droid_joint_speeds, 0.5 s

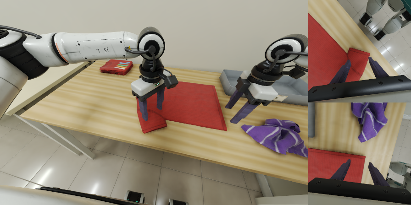R joints 110 51 -109 97 -78 86 -42, 479 -277 96, 0 0 -100, -100 7 0, 71. L joints 100 24 -91 101 -80 92 -51, 424 60 109, 0 0 -100, -80 61 0, 71. Torso joints 280. Base. Head 9 46. Camera 150 12 450, 69 10 -72, 15 -99 0

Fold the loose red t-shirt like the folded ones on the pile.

[-0.08, 0.00, -0.02, 0.01, -0.05, -0.07, 0.01, 0.61, -0.07, 0.12, -0.09, 0.12, -0.10, -0.11, 0.61, 0.61, 0.000, 0.000, 0.000, 0.000, 0.00, 0.00]
